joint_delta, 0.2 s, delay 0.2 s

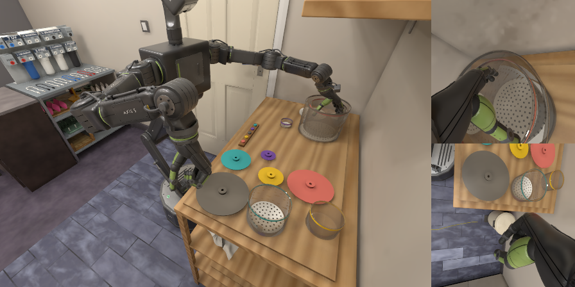R joints 93 58 -74 76 82 -102 -51, 500 -451 254, -13 -59 -79, 39 70 -59, 4, tips 16 33 124, 16 60 125, 7 44 74, -10 40 66, -22 39 59. L joints 79 39 -75 61 50 -82 71, 645 366 123, -7 -9 -99, -66 -74 12, 96, tips 12 15 120, 21 -124 113, 4 -119 116, -12 -123 111, -28 -117 92. Torso joints 407. Base. Camera 774 -630 635, -51 60 -62, 77 63 -3

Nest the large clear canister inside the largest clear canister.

R500500500500500500500499t500500500i500500500m500500500r500500500l501500499 L494500500501497504503500t502514494m500495498r500498499l499496496 B500500500
